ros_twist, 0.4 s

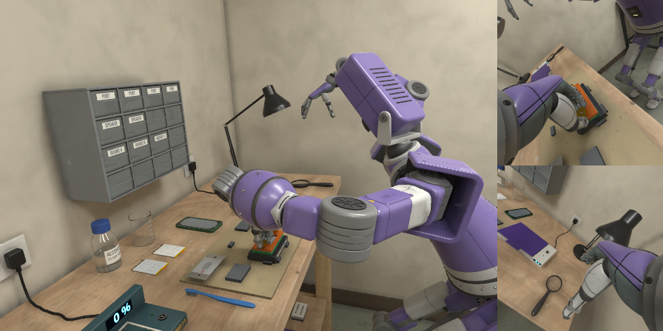R 377 -423 313, 0 0 -100, 100 0 0, 96, tips 15 -12 123, 21 106 124, 4 106 125, -13 107 122. L 473 219 64, 1 0 -100, 22 98 0, 18, tips 16 -31 124, 24 -63 125, 6 -63 125, -10 -43 56. Base. Camera 248 986 497, 30 -92 -26, -96 -29 -8

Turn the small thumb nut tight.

right_twist: {linear: {x: 0.000, y: 0.000, z: 0.000}, angular: {x: 0.00, y: 0.00, z: 0.00}}
right_gripper: {position: 0.096}
right_thumb: {thumb_x: 0.000, thumb_y: 0.000, thumb_z: 0.000}
right_index: {index_x: 0.000, index_y: 0.000, index_z: 0.000}
right_middle: {middle_x: 0.000, middle_y: 0.000, middle_z: 0.000}
right_ring: {ring_x: 0.000, ring_y: 0.000, ring_z: 0.000}
left_twist: {linear: {x: 0.002, y: 0.000, z: 0.001}, angular: {x: 0.00, y: 0.01, z: -2.07}}
left_gripper: {position: 0.003}
left_thumb: {thumb_x: 0.000, thumb_y: 0.000, thumb_z: 0.000}
left_index: {index_x: 0.000, index_y: 0.000, index_z: 0.000}
left_middle: {middle_x: 0.000, middle_y: 0.000, middle_z: 0.000}
left_ring: {ring_x: 0.000, ring_y: 0.000, ring_z: 0.000}
cmd_vel: {linear: {x: 0.000, y: 0.000}, angular: {z: 0.000}}
